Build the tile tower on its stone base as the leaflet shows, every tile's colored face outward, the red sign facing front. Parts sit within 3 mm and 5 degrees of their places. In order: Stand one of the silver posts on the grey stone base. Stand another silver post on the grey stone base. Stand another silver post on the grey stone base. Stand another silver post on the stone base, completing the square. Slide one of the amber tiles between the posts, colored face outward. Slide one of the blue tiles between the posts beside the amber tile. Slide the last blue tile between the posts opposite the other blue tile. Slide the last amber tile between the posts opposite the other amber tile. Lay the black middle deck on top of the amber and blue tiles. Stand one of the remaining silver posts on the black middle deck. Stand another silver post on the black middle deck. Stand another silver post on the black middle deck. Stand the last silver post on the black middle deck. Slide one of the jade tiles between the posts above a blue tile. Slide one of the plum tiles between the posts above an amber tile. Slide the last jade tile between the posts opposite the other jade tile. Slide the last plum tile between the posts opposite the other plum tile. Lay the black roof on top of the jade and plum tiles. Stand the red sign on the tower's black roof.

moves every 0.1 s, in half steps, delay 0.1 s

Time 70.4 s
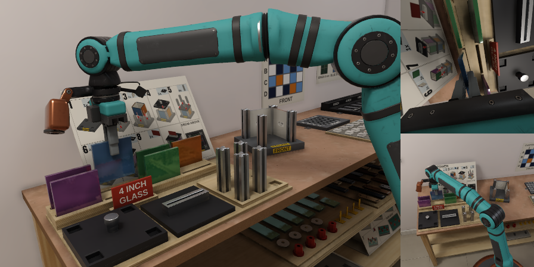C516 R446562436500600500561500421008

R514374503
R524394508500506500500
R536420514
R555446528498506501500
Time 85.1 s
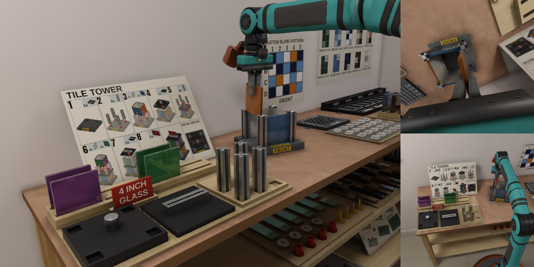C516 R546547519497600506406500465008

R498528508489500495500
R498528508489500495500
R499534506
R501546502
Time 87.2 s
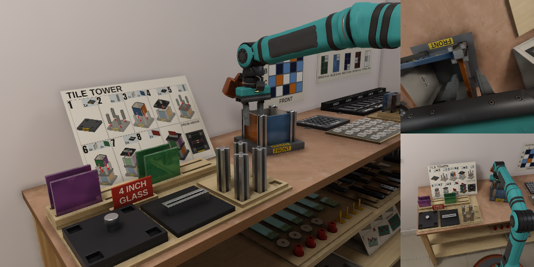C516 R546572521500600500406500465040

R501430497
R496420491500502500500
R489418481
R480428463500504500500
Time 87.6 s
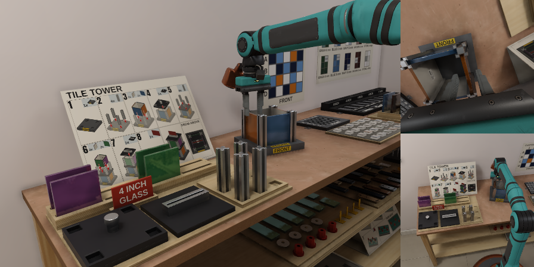C516 R546562520500600500406500465040

R469440444500508500500
R453458416500514500500
R439474394500518500500
R430490378500524500500
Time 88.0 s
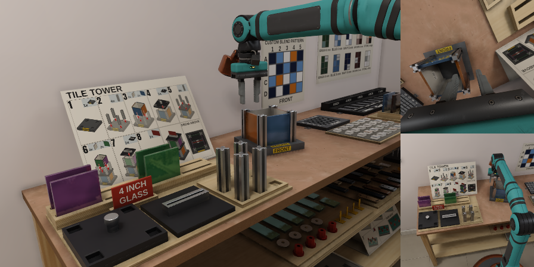C516 R541551512500600500405500470040

R424504373500528500500
R423512371498534501500
R420518371498536501500
R420522373498540501500
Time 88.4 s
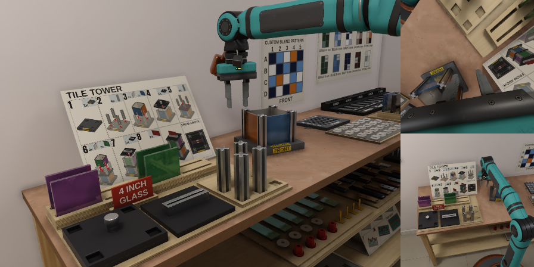C516 R528551490500600501401501486040

R417524373498542501500
R416524376498544501500
R414526375498544501500
R415526377498546501500
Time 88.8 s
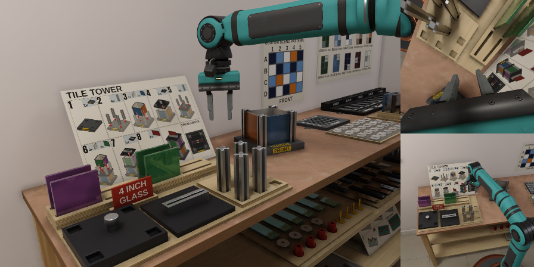C516 R511556466501600501401500514040

R413526378498546501500
R413526378498546501500
R412524376498546501500
R412524376498544501500
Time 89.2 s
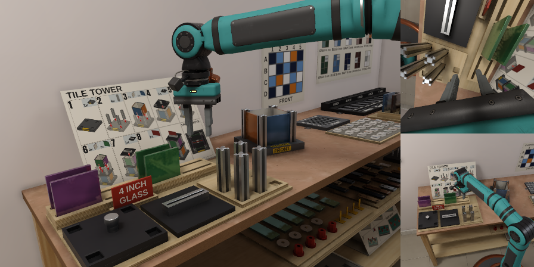C516 R498560447501600500407500538040

R413524378499542503500
R413524378498540501500
R415522377498538501500
R415522374498534501500
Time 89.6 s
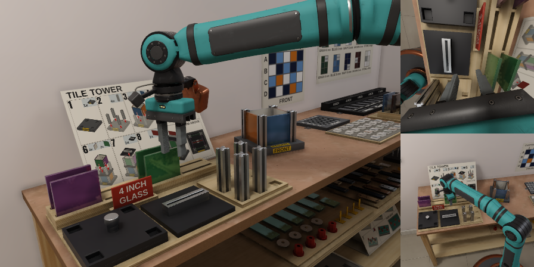C516 R482565425500600501420500560040

R416524376498530501500
R419526379498526501500
R423528385498522501500
R433528400498516501500
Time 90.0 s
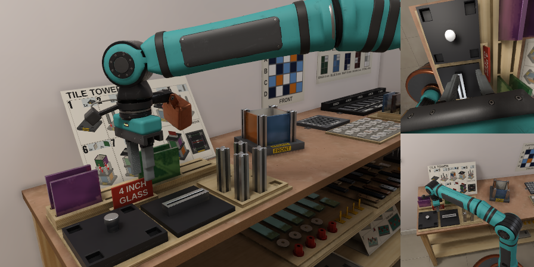C516 R467569404500600501434500575040

R448526419498510501500
R466522446
R480518467
R492512484
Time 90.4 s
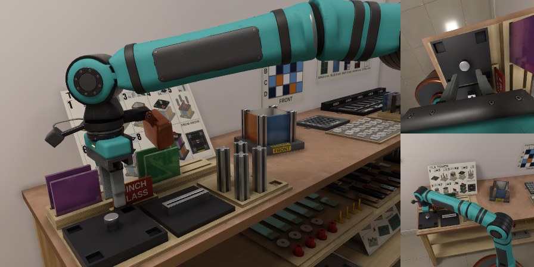C516 R457574389500600500440500580040

hold
hold
hold
R503506501
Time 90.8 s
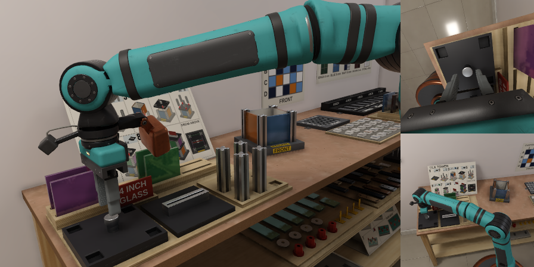C516 R456576387500600500440500580040

R503518501
R503536501
R503548501
R503546501
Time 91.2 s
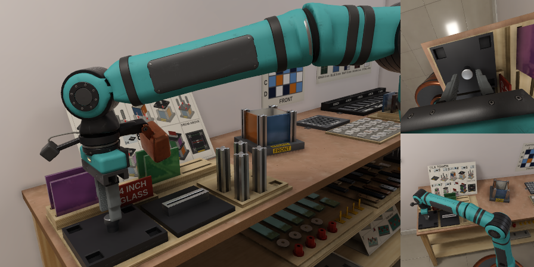C516 R456580387500600500440500580040

R503534501
R502518499
hold
R502500499
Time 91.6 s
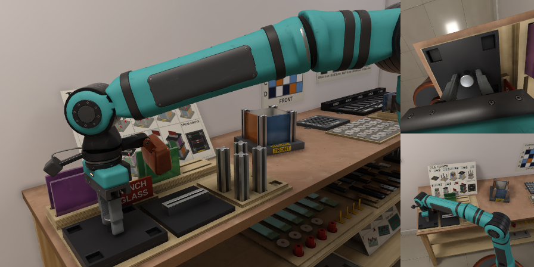C516 R456586387500600500440500580040

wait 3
R502496499501500502460
hold
hold
R504496499500500500500
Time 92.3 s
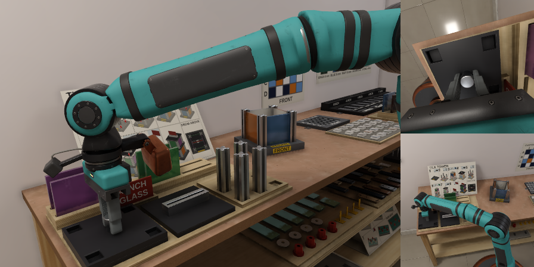C516 R456586387500600500440500580027

hold
R504486499
R503474501
R508450502
R517430508
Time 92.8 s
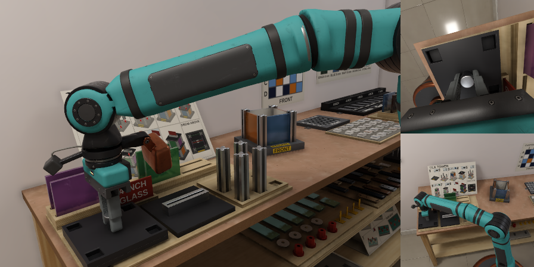C516 R456583387500600500440500580027

R541408518
R563398532
R588400549500502500500
R602410562500504500500
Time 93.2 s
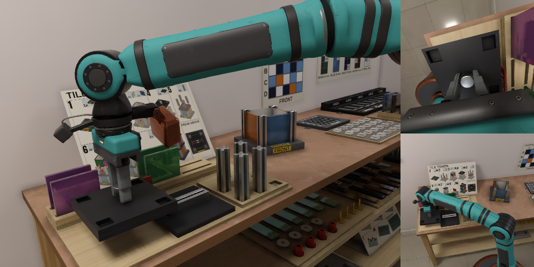C516 R463570391500600500440500580027

R610422573
R611430579500506500500
R611442589500506500500
R609450598502508499500
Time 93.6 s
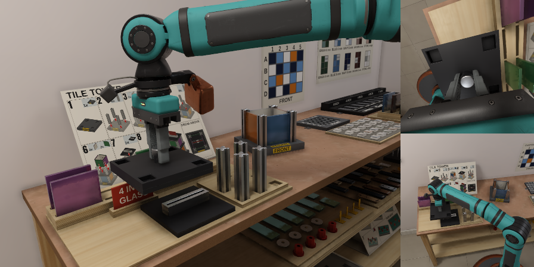C516 R484555406499600500442500582027

R604460608502508499500
R600468613502508499500
R593476621500510500500
R589484626502510499500
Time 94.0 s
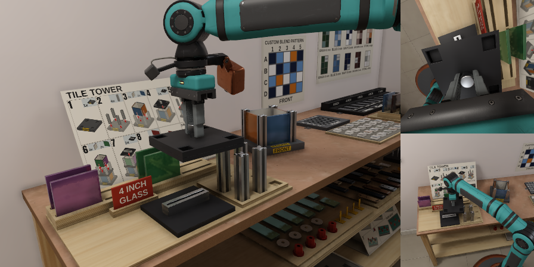C516 R499550423499600500446500584027

R584490629502510499500
R581494631502510499500
R578494633502510499500
R577496636502510499500
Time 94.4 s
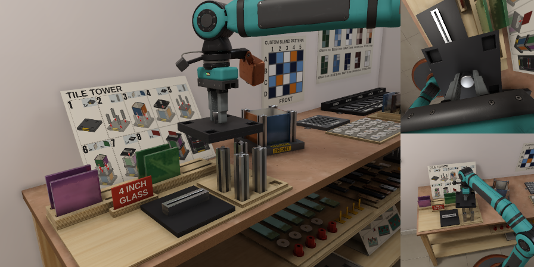C516 R515549448500600499452501588027

R575498637502510499500
R575500637502510499500
R574498636503510501500
R576498634503510501500
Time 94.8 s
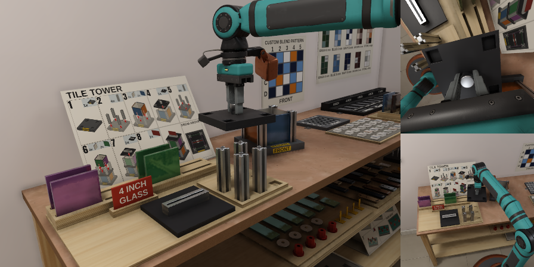C516 R527549469500600499456501590027

R576498634502510499500
R579498635502510499500
R579496635502508499500
R580496634502508499500
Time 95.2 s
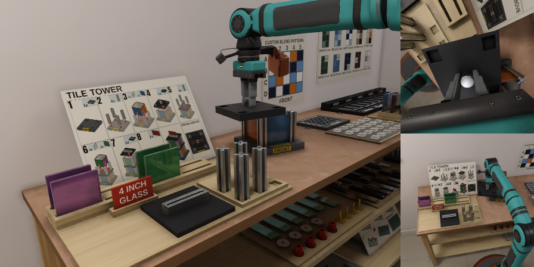C516 R541549495500600500462500592027

R580496629
R575500623502506499500
R566502605
R555506586
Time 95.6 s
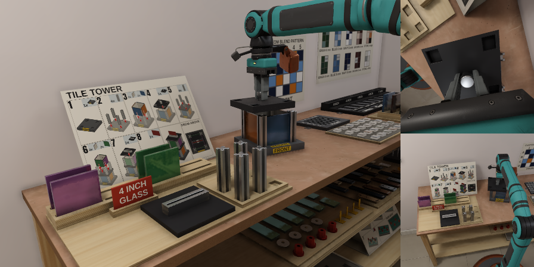C516 R553549515500600500465500594027

R539508558
R523510535
R508506516
R504502507
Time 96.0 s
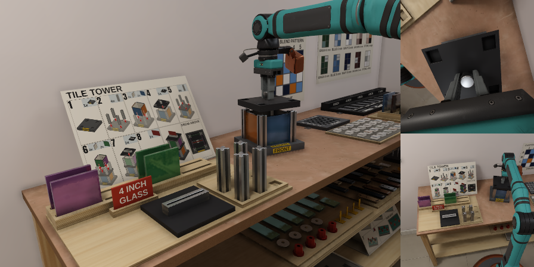C516 R559552525500600500465500594027

hold
hold
hold
hold
R501502497498502501500
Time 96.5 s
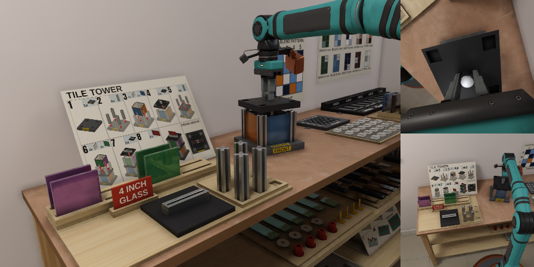C516 R560552525500600500465500594027

R499508498
R499516498
R502518499
R502516499
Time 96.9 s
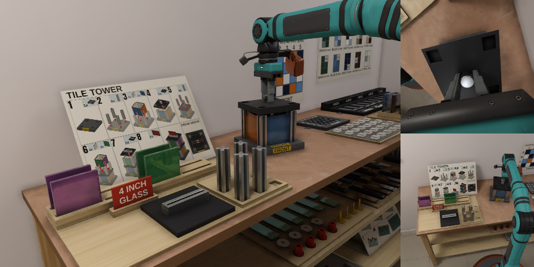C516 R559555525500600499466501594027

R502512499
hold
hold
hold
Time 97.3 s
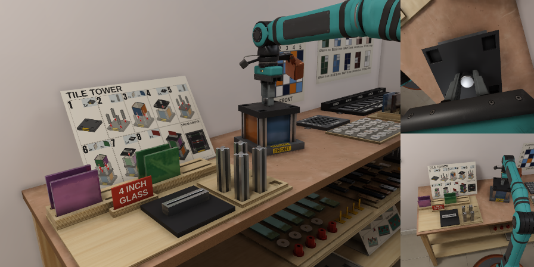C516 R559557525499600500466500594027

R502502499499500498513
hold
hold
hold
R501496497
